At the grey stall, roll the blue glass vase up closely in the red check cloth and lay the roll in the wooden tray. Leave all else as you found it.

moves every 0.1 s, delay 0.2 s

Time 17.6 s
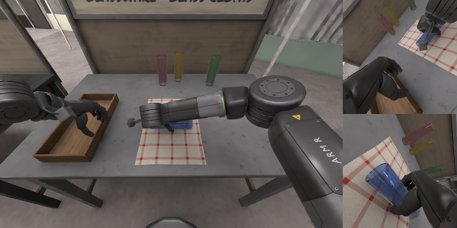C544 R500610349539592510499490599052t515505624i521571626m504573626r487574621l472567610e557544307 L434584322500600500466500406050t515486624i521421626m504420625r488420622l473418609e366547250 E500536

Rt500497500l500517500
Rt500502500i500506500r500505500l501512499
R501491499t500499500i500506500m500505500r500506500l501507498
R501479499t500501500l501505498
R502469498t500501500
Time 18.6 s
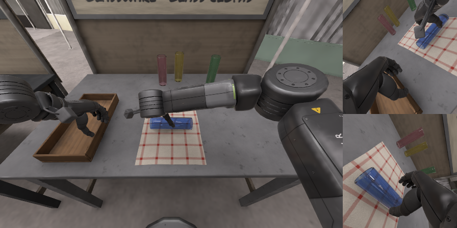C544 R502596346537593510498490599074t515501624i521591626m504589626r487590621l473587610e562537306 L436585322500600500467500406050t515486624i521421626m504420625r488420622l473418609e366547251 E500536

R535499457494492514500t500504500i500496500m500498500l499503498 L546515487500495501500
R534500457494492514500t500502500i500498500l499499498 L546516486500495501500e524499545
R531503459495493513500t501513499i500492499m500496499 L545517486500495500500e530499546
R528508462495494511500t500503500i500498500m500498500l499503498 L543517487500495500500
R520516470496495508500t500499500i501500500m500500499l500501499 L535519490
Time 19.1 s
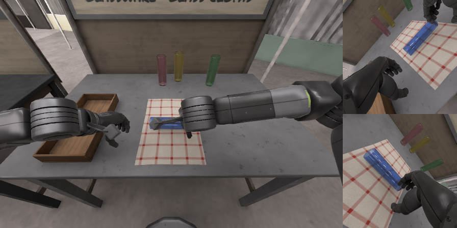C544 R516594326513599505486497599053t515513624i521580626m504580626r487580621l473583611e593538297 L456593316499600500474500403050t515486624i521421626m504420625r488420622l473418609e374547269 E500536

R511523481498497505500m500501500 L525523493500498500500
R504526489i500502500 L514524497
R500525492499500500500i500501500 L507522499
R499517495 L503514499
L501506498
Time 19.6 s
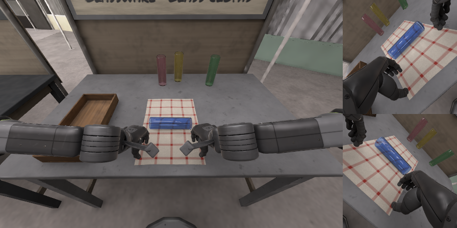C544 R524604313500600501479499598049t515515624i521579626m504579625r487580621l473582609e608547287 L472604312499600500479500402050t515486624i521421626m504420625r488420622l473418609e388552286 E500536

hold
L500499499
hold
hold
hold
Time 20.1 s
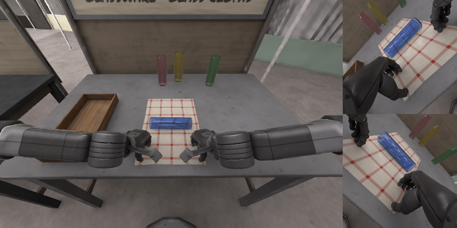C544 R524609312500600500480500598050t515514624i521579626m504579625r487580621l473582609e608549288 L473609312499600500479500402050t515486624i521421626m504420625r488420622l473418609e389554287 E500536

R500500500
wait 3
R499502499 L500501499501500499500
R499506499500499501500 L500506499
R499508499 L499509499
R500508499 L500509499
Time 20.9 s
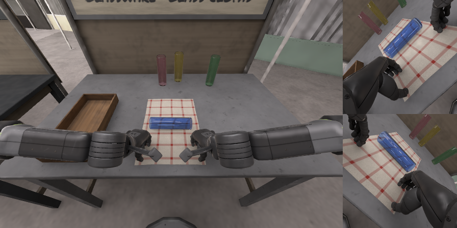C544 R524609312500600500480500598050t515514624i521579626m504579625r487580621l473582609e608550288 L473609312500600500479500402050t515486624i521421626m504420625r488420622l473418609e389555287 E500536

R500506499 L500506499
R500504499 L500504499
hold
Rt500501500i500499500l500499500 Li500501500m500501500
R500503500t500502500r500495500l500495500 L500503500t500498500r500505500l500505500
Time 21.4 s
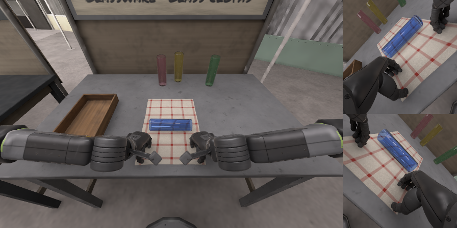C544 R524612312499600500479499598050t515514624i521579626m504579625r487580621l473582609e608552288 L473612312500600501479501402050t515486624i521421626m504420625r488420622l473418609e388557287 E500536

R500502502t501515498i500492499m500496499r500494500l500494500 L500502502t501486498i500508499m500504499r500506500l500506500
R500502503t502528495i500486498m500493499 L500502503t502473495i500514498m500507499
R500502503t503535490i499482496m500491498r500496500l500497500 L500502503t503465490i500518496m500510498r500504500l500503500
R500501502t503527491i499483496m500490498r500495500l500495500 L501501502t503472491i499517496m500510498r500505500l500505500
R500501501i499486497m500491499r500492500l500493500 L501501501i499513497m500509499r500508500l500508500
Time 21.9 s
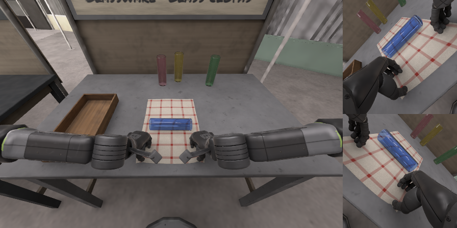C544 R524612313499600500479500598034t515526623i521574625m504576624r487575621l473576609e608552288 L473612313500600500479501402034t515475623i521427625m504424625r488425622l473423609e389557287 E500536

R499500501t500506499i500491499m500492500r500492500l500492500 L501500502t501493498i500508498m500508499r500508500l500508500
R499501502t500503500r500493500l500493500 L500501502t500497500i500507499m500506500r500507500l500507500
R499501503t500507499i500490498m500494500r500494500l500494500 L500501503t501493498i500510498m500505500r500506500l500505500
R499502503t500504499i500492498r500495500l500495500 L501502503t500495499i500509498r500505500l500505500
R499502503t501510497i500490497m500495500r500496500l500496500 L501502504t501489496i500512497m500504500r500504500l500504500
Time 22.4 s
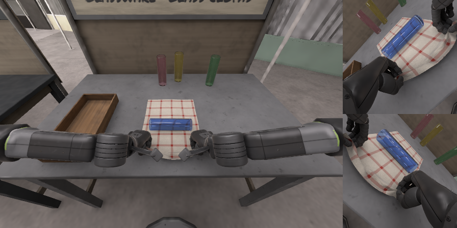C544 R523613314499600500479500598000t517547617i520560623m504563623r487565621l472567609e608552288 L474613314500600501479501402000t517453617i521439623m504437623r488435622l472433609e389557287 E500536

R500502503t501508497r500496500l500496500 L501502504t501489496m500504499r500503500l500503500
R500502504t502513494i499487496m500495499l500497500 L500503504t501486494i499514496m500505499r500503500l500503500
R499502504t502514493i499486495r500497500l500497500 L500503504t501485493i499515495m500504499r500503500l500503500
R499502504t502516493i499485495m501495498 L500502504t501484492m500504499r500503500l500503500
R500503504t502517492m501495498r500497500l500498500 L500502504t501483492i499516494m500504499l500503500
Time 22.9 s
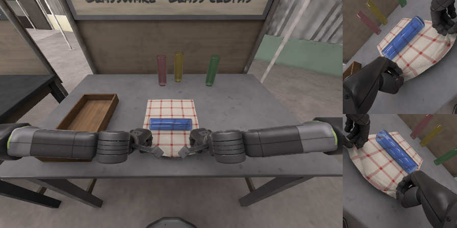C544 R523613316499600500479499598000t517547619i521559624m504558623r487559621l472560609e608552289 L474613317501600501479501402000t517453619i522441624m504443623r488441622l472439609e389557288 E500536

R500502504i500484494 L501502504i498516494r500502500
R500502504t502518491m500494498l500498500 L501502504t501482492i498517494m501504499
Ri499483494r500499500 Lt501482491r500502500l500501500
Rr500499500l500498500 Li498518493m501504499r500502500l500502500
Rt502519491r500498500 Lt502481490i498519493m500505498r500502500
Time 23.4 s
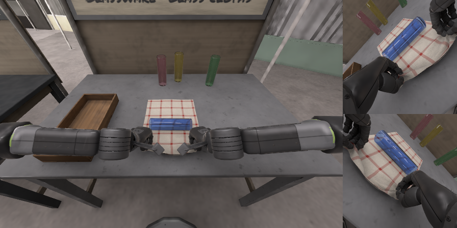C544 R523613318499600501479499598000t517547619i521558624m504556623r487555621l472558609e607552289 L475612318501600501479501402000t517453619i522441625m504445623r488444622l472443609e390557288 E500536

Ri500483493m500494498
Rt503520490i500482493l501499500 Lm500505498r500501500
Rr500499500l501498500 Lt502480490i498519492m500506498r500501500l500501500
Rt502520489m501494497r500499500
Ri499481492 Lt502479489i498520492r500501500
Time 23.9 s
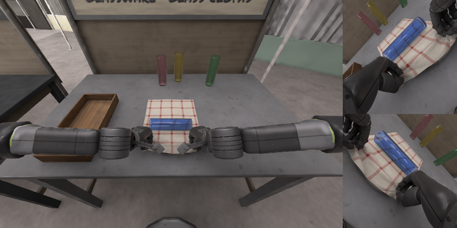C544 R523612319499600501479499598000t517547620i521558625m504554624r487553621l472555609e607552289 L475612319501600501479501402000t517453620i522441626m504445623r488447622l472445609e390557288 E500536

R500503500t503521489r500499500 Lr500501500l500501500
R500502500 Li497520492
R500495501 L499495501t501479489m501505498r500501500l501501500
R501485503 L497486503498500501500
R502477507500501499500 L497478507
R503474509i497481492 L498474509t502479489i497521492r500501500l500501500
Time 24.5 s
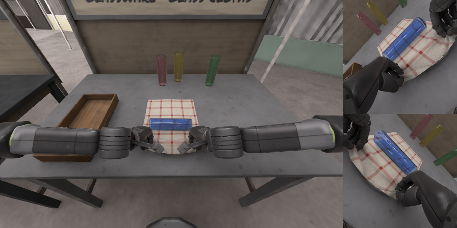C544 R523612319499600500479500598000t517547620i523558625m504554623r487552621l473554609e607551289 L475612319500600501479501402000t517452620i523441626m504447623r488448622l472446609e390557288 E500536

R502476513 L498477513i497522491m501506497
R501480517499500500500 L499480517
R500484517 L500484517t502478488r500501500l500501500
R500487515 L500487515m500507497
R500492509501500500500 L500492508
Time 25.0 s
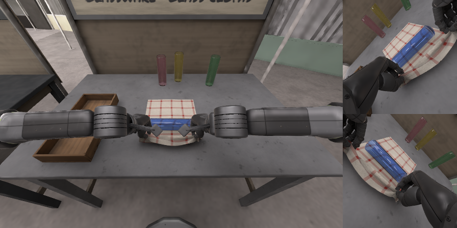C544 R524600325500600499480501598000t517548620i522558625m504554623r487552621l473554609e607545288 L473601325500600499479499402000t518452621i526442626m504446624r488449622l473447609e390551288 E500536

L500496502500500500500e502495501
R500499499 Lr500501500l500501500
hold
L500500499
hold
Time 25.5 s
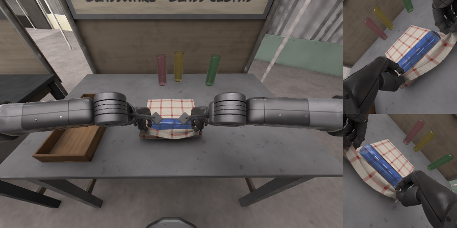C544 R524597329500600500480500598000t517548620i522558625m504554623r487552621l473554609e607543288 L473597329500600499479499402000t519451621i527442626m504449624r488450622l473448609e390548288 E500536

L500500499
R501500499 L500500499
hold
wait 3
R500495510 L500495510
R500490521 L500490520
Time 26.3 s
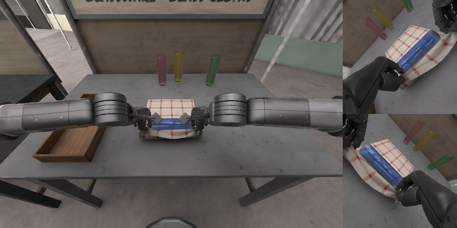C544 R524597329500600500480500598000t517548620i522558625m504554623r487552621l473554609e607543288 L473597329500600499479499402000t519451621i527442626m504449624r488451622l472449609e390548288 E500536

R499489527 L500489526
R499491527 L500490528501500500500
R500494528 L500494529
R500498528e492498506 L500498528e508499506
R500503528 L500503528e508500506
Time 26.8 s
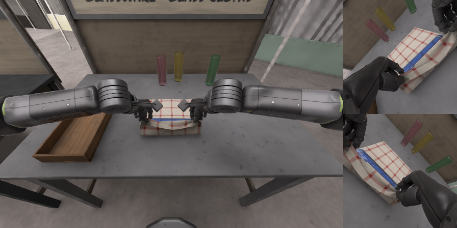C544 R524594339500600499480501598000t517548620i522558625m504554623r487552621l473554609e604542290 L473594339500600499479499402000t519451621i527442626m504449624r488451622l472449609e393547290 E500536

R500505527 L500505527
R500508524 L500508524
R500509522 L499509522
R500509520 L500509519
R500509518m500495498 L500509518
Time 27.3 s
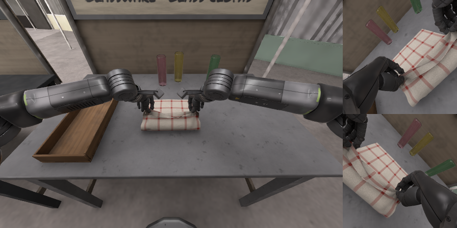C544 R524596354500600499480501598000t517548620i522558626m504554623r487552621l473554609e599543294 L473596355500600499479499402000t519451621i527442626m504449624r488451622l472449609e398548294 E500536

R501508514t501510495i498489496m500501500r500505501l499505501 L500508514t499489494i494514494m500499499r499494501l499494501
R501507510t499490502i499503499m500511502r500512501l499510501 L499507510t497511501i495499498m500487501r499486501l498486501
R500505508t498475504i499513500m500515502r500516500l500516500 L500505508t497526503i496488499m500483501r500481501l499481500
R500505508t499471504i500515500m500516501r500517500l500512500 L500504508t498531504i498485499m501484501r500480500l501483499
R500505509m500511500r500512499l501508500 L500505510t499524503i498486500m501487501r501488499l501489499
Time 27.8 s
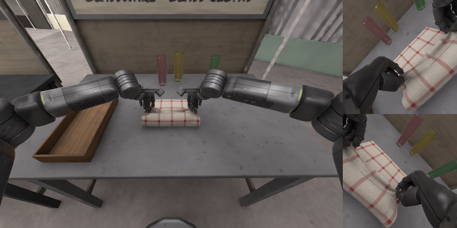C544 R524601363500600499480501598000t516547620i521559625m504556624r487556622l472558610e596546296 L473601363500600499479499402000t517451620i524441626m504446623r487446623l471444610e401551296 E500536

R499505511t500492500i500505500m500506500l500508499 L500505511t499509501i499494500m500493501r500494499l501493499
R499503513t500499500 L500503513i499499500
R500499513 L499499513e507498504
R500485509 L495485509t500499500e502491501
R500472505 L488470505t500502500i500498500m500497500r500497500l500497500e495486497
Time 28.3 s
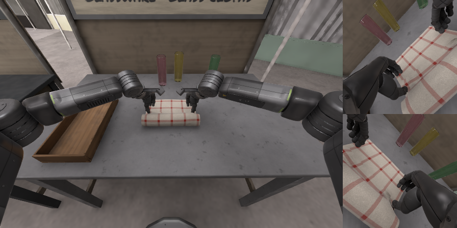C544 R524604370500600499480501598038t515520624i521573625m504573625r487574621l472574609e592548298 L473604370500600499479499402039t515481624i521426625m504427625r487427622l472425609e405553298 E500536

R496466497502500500500 L476462500502501499500t500508500i500492500m500492500r500491500l500492500
R491472488503501500500 L464466494503501499500t500513500i500487500m500487500r500487500l500487500
R482482476505503501500 L455475488505502499500t500517500i500483500m500484500r500484500l500485498
R476494465506505501500 L451485484505502499500t500518500i500483500m500482500r500483499l500485496
R473501458507505501500 L448489482506502499500t500517500i500486501m500484500r500485499l500488495e459502464
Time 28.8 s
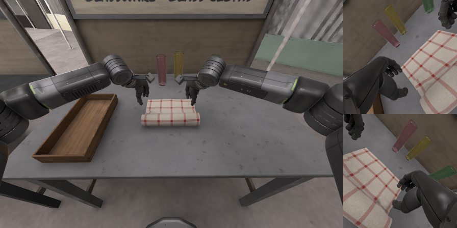C544 R522592370500600502480498598038t515520624i521573625m504573625r487574621l472576609e591543298 L463591372501600502479502402052t515486624i521420625m504419625r487419622l472416609e398547294 E500536

R473501458508505501500 L452489483506503498500r500489500e464500463
R473502457508505501500 L460491486504502499500i500495500l500496498
R475501459507505501500 L473494490503501499500
R481502468505504500500 L487497495
R487501479504503500500 L497498498
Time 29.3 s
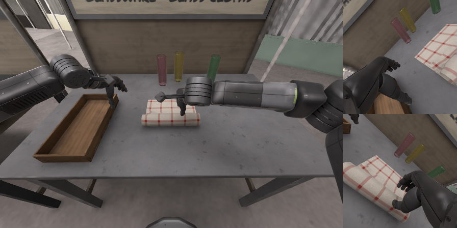C544 R508591351499599516489484598038t515521624i521573625m504573625r487574621l472576609e589541299 L439584365503599512475513404094t515508624i521399626m504399626r487398622l472399604e379548276 E500536

R493500488
hold
hold
L501498499
hold
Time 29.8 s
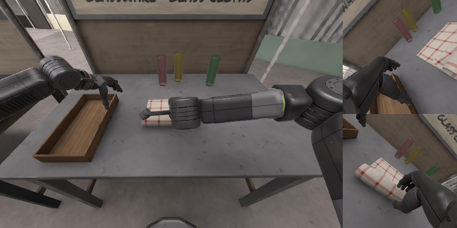C544 R502592341500598522494478597038t515521624i521573625m504573625r487574621l472576609e583542302 L435584363504599513474514404095t515508624i521399626m504398625r487398622l472399604e377548273 E500536

hold
L501498499
L502497499
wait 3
Rt504502501i500504500m500501500
Rt529516498i501519500m500513503r500505501
Rt548537486i503542493m500536502r499521502l497509499
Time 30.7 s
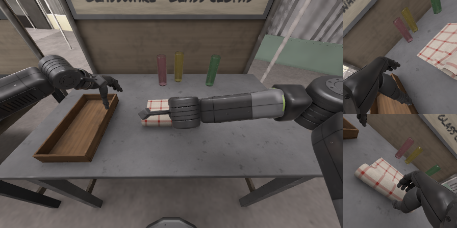C544 R502592341500598522494478597038t515521624i521573625m504573625r487574621l472576609e583541302 L435584363504599513475514404095t515508624i521399626m504398625r487398622l472399604e377548273 E500536

Rt548556468i505559478m500559492r498542496l493524494
Rt522564456i504545477m500565476r496556483l490538484
Rt495552461i503526482r497545480l492533482
Rt486530478i501509492r498525485
Rt489511493i501507493m501507493r499510491l498508493
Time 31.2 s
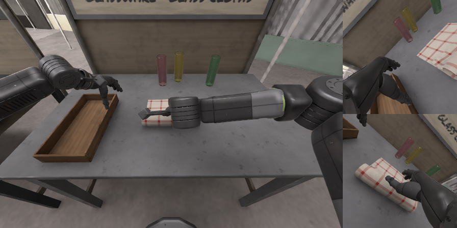C544 R502592341500598522494478597043t572573597i525631609m504631620r485614619l466599604e583541302 L435584363504599513475514404095t515508624i521399626m504398625r487398622l472399604e377548273 E500536

Rt493504499r499507492l498506494
R499505497501501500500t496502499i500503496
R496517493503502501500m500502498
R493528489505502501500
R491534487506503501500
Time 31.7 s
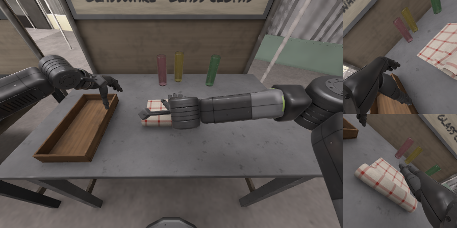C544 R502593341500597522494478597030t556603575i527643598m505654602r482643598l460622587e582542302 L435584364504599513474514404095t515508624i521399626m504398625r487398622l472399604e377548273 E500536

R492532487505503501500m500501498
R495527490504503501500
R499521495
R500517497m500501498
R501512500m500501498
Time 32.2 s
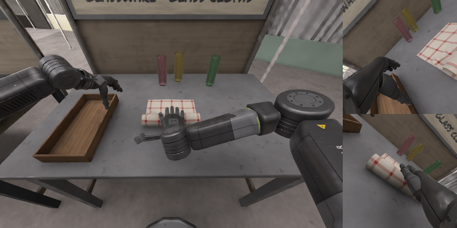C544 R498609336499595531500469595029t555604574i527643597m505653603r482644597l460622586e575553305 L435584363504599513475514404095t515508624i521399626m504398625r487398622l472399604e377548273 E500536

R501506504m500502497
R501504510
R501504519m500502497
R501504529
R501505538
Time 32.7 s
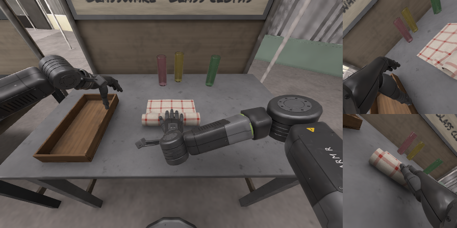C544 R497614338500595532500468595030t555604574i527643597m504654601r482645597l460623585e574556305 L435584364504599513475514404095t515508624i521399626m504398625r487398622l472399604e377548274 E500536

R501504544m500502496
R501504547m500502497
R502504548t500499503m500502498
R502504546t500498504
R502506541499500499500
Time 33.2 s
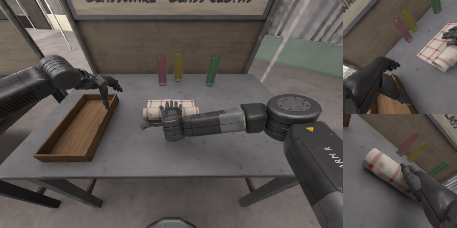C544 R497616358499595532500468595028t556605572i527643597m505653602r482645597l460623585e573556306 L435584364504599513474514404095t515508624i521399626m504398625r487398622l472399604e377548274 E500536

R502505533t499498504m500501498
R502505524t499499503m500500499
R502505515m500499501
R503499506m500498502
R503487496
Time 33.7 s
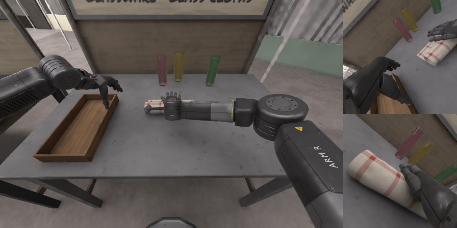C544 R497616378499595531500469595031t556603576i527643597m505655600r482645597l460623585e567556307 L435584364504599513475514404095t515508624i521399626m504398625r487398622l472399604e377548274 E500536

R502480480t501500499m500499501
R501480461
R501489451t500501498
R501496452
R501505465
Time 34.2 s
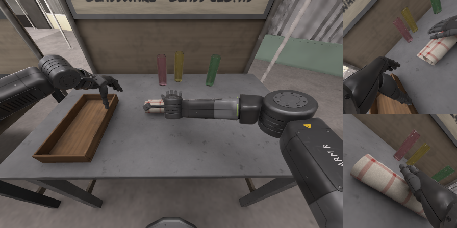C544 R497611371500595531500469595030t556603576i527643597m505653602r482645597l460623585e570552306 L435584363504599513474514404095t515508624i521399626m504398625r487398622l472399604e377548273 E500536

R500513482
R500514495
R501507503
R501504509
R501504517i500498503r500499503
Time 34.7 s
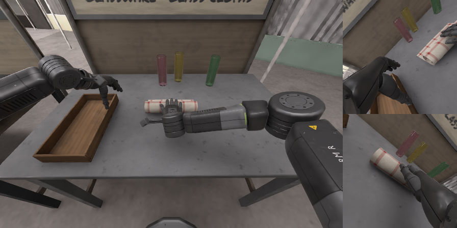C544 R497614357500595532500468595030t556604574i526645595m505653602r482645596l460623585e573554305 L435584364504599513475514404095t515508624i521399626m504398625r487398622l472399604e377548273 E500536

R501504527
R501505536i500498503
R501505541i500498502r501498502
R501505542
R502505538i500500499r500501499
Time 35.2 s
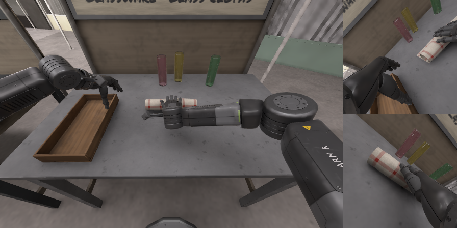C544 R497615369500595532500468595030t556604574i527644597m505653602r482645597l460625583e570555306 L435584364504599513475514404095t515508624i521399626m504398625r487398622l472399604e377548274 E500536

R502505532t500498504r500501499
R502503523i500501499r500501499
R502504514t499498505r500500499
R502498506r500500499
R502487498t498498504
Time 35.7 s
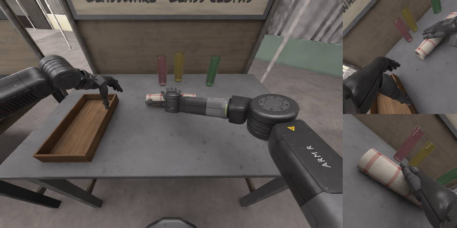C544 R497616388499595532500468595029t557605572i526643597m505653602r483645598l460623585e563557307 L435584364504599513475514404095t515508624i521399626m504398625r487398622l472399604e377548274 E500536

R502481485t500498503 L501498499
R502482468t499500500
R501489459t501501498
R501493462
R501497474
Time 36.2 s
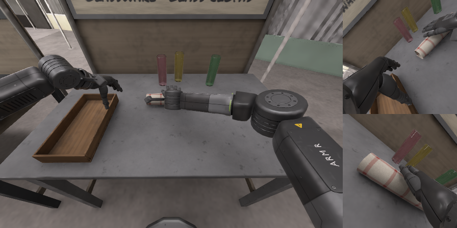C544 R497610382500595531500469595031t556602577i526643597m505653602r483645597l460623585e566553306 L435584363504599513474514404095t515508624i521399626m504398625r487398622l472399604e377548273 E500536

R501499488
hold
hold
hold
hold
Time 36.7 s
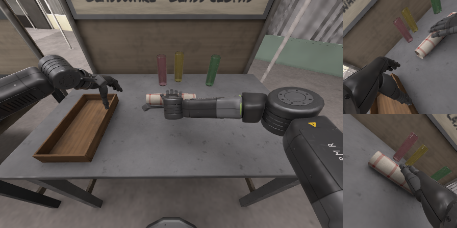C544 R498609371500595531500469595030t556604575i526643597m505653602r483645597l460623585e571551306 L435584363504599513475514404095t515508624i521399626m504398625r487398622l472399604e377548273 E500536

hold
R501498499
hold
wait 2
R500502506
R500507512
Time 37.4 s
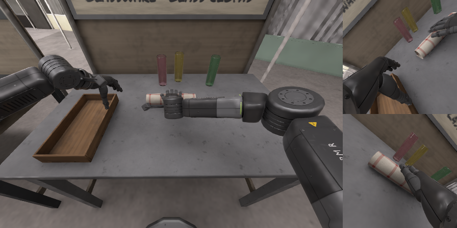C544 R497608371500595531500469595030t556604575i526643597m505653602r483645597l460623585e571551306 L435584363504599513475514404095t515508624i521399626m504398625r487398622l472399604e377548273 E500536

R500513509
R501515502
R501510502
R501504507
R501503516r500500501l500499501
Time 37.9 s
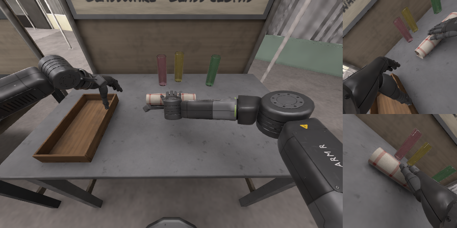C544 R497614375500595531500469595030t556604575i527644596m505653602r483645597l460623585e569554306 L435584363504599513475514404095t515508624i521399626m504398625r487398622l472399604e377548273 E500536

R501504525
R501505535
R501505540l500498503
R502505537l500498502
R502505531l500499501
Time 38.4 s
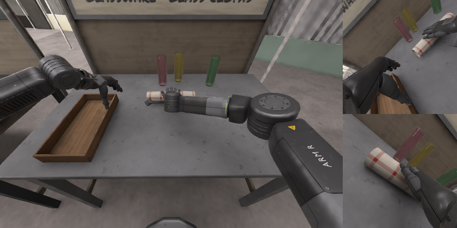C544 R497615388500595532500468595029t556605573i526643597m505653602r483645597l460623585e563556307 L435584364504599513475514404095t515508624i521399626m504398625r487398622l472399604e377548274 E500536

R502503520l500500499
R501502511t500498503l500501499
R502501505
Rt499499503
R501502499
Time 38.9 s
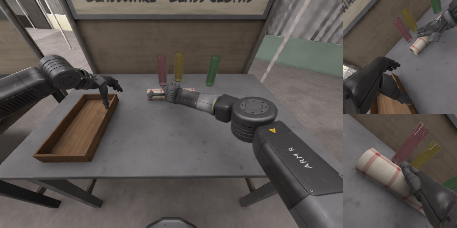C544 R497616401499595531500469595029t556604574i526643597m505653602r483645598l460623585e553559307 L435584363504599513474514404095t515508624i521399626m504398625r487398622l472399604e377548273 E500536

hold
hold
Rt500499501
hold
R502501498t500499501
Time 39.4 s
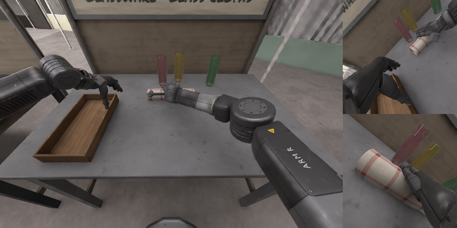C544 R497616401499595532500468595030t556604575i526643597m505653602r483645598l460623585e552559307 L435584364504599513475514404095t515508624i521399626m504398625r487398622l472399604e377548273 E500536

R502491495
R503479490
R509473485
R518476480t500501499 L504498500
R529484474 L516500506501499500500
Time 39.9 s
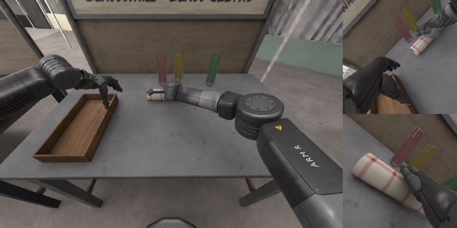C544 R498610398500595531500469595030t555603575i526643597m505653602r483645598l460623585e555556307 L435584363504599513474514404095t515508624i521399626m504398625r487398622l472399604e377548273 E500536

R537491470 L530502514501497500500
R543494468 L541504521501496501500
R544494467 L547505524501495501500e535498536
R542494466 L549505524502495500500e539498535
R542493466 L549503524503495500500e542500533
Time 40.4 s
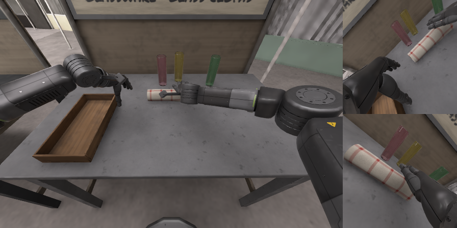C544 R515604384500595532500468595030t556604574i526643597m505653602r483645598l460623585e578548304 L449585371503599514479515403095t515508624i521399626m504398625r487398622l472399604e384548282 E500536

R542493467 L549503524502495500500e546502531
R542494467 L549505524502495500500e549503528
R542494467 L549505525502495500500e552503525
R542494467 L549505524502495500500e554503521
R542494467 L549504524502495500500e558503517
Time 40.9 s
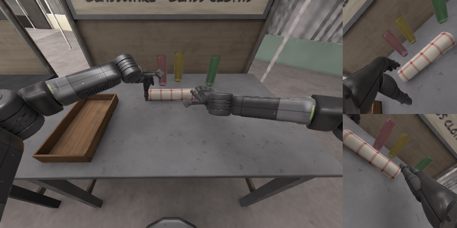C544 R536601367500595532500468595030t556604574i526643597m505653602r483645598l460623585e603545291 L475588384502598517488517402095t515508624i521399626m504398625r487398622l472399604e407548299 E500536

R541493467 L546503523503496500500e559503513
R540493467 L537503518502497500500
R538494468 L526502513502497499500
R530494475 L512500507
R520496482
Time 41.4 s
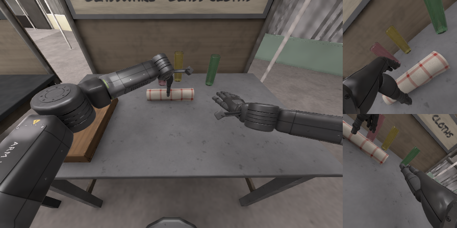C544 R558598349500595531500469595030t556604574i526643597m505653602r483645598l460623585e622545270 L498591396500598520495520402095t515508624i521399626m504398625r487398622l472399604e436549307 E500536

R509497491
R502498497
hold
hold
hold
